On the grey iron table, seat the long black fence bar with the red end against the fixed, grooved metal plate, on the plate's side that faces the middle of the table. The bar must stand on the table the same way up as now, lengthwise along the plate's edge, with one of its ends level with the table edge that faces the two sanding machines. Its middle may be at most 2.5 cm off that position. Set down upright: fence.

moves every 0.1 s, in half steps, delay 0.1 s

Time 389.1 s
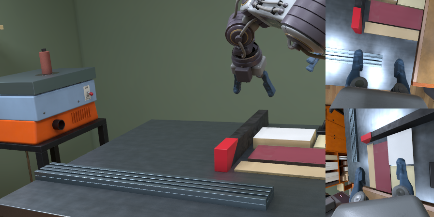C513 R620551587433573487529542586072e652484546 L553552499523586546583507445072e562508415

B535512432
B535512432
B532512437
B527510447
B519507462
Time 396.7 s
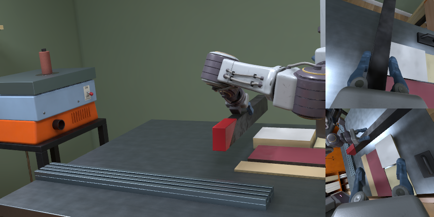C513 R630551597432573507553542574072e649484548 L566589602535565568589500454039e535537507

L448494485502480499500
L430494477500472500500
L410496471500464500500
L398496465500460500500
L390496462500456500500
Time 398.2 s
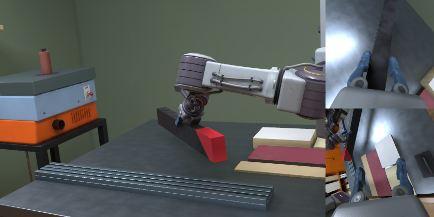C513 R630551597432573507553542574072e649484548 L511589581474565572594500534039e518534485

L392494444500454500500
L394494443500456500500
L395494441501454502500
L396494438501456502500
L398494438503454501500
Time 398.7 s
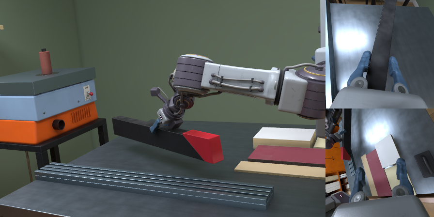C513 R630551597432573507553542574072e649484548 L488589569452565559577500564039e516535481

L397498436502454499500
L400506437500456500500
L419530447501464502500
L438554459501472502500
L464568473
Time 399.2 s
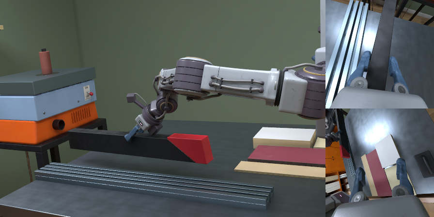C513 R630551597432573507553542574072e649484548 L468591557436565540553500585039e516537481

L481566484
L491554488
L493540488
L494522485
L494510483
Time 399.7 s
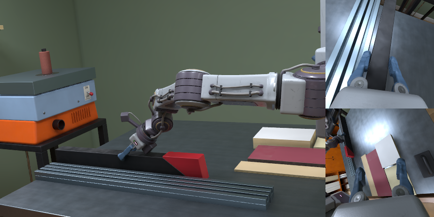C513 R630551597432573507553542574072e649484548 L462604553433564536547499588039e515544481

L493502488
hold
hold
hold
hold
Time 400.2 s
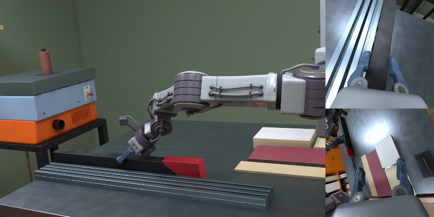C513 R630551597432573507553542574072e649484548 L462605551432564536546499589039e515544480

L499496498500500500500
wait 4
L500494500500500500500
hold
hold
hold
L498500501500500500520
hold
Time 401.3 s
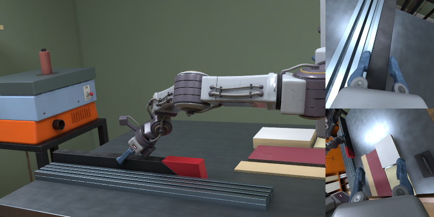C513 R630551597432573507553542574072e649484548 L461605550432565535545499589039e515544480

hold
hold
hold
hold
L500498500500500500513
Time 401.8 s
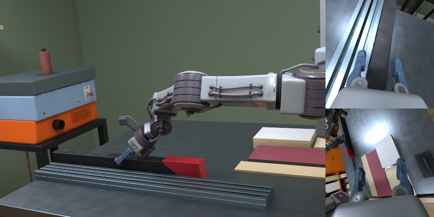C513 R630551597432573507553542574072e649484548 L461605551432564535545499589059e515544480

L502488499498502501500
L504472499
L509446495
L516422492500502500500
L525406487
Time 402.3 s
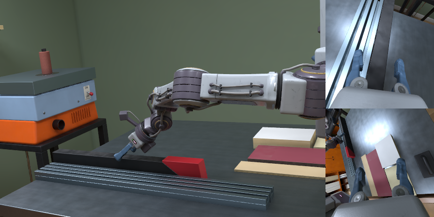C513 R630551597432573507553542574072e649484548 L462600550432564535546500589072e514542479

L532404484501500502500
L534418481
L530438484
L520462490
L511482494
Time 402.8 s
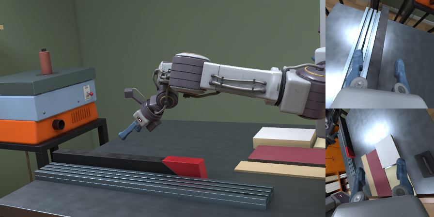C513 R630551597432573507553542574072e649484548 L468583547432564536546500589072e514533473

hold
hold
L500500500
hold
hold
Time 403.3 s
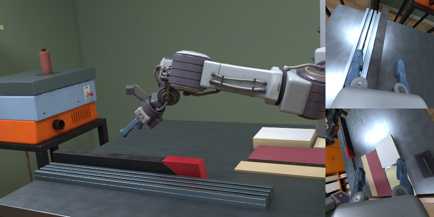C513 R630551597432573507553542574072e649484548 L469582546432564536546500589072e514532472

hold
hold
hold
hold
hold
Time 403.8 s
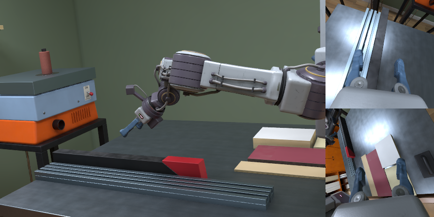C513 R630551597432573507553542574072e649484548 L469582547432564536546500589072e514532472

done
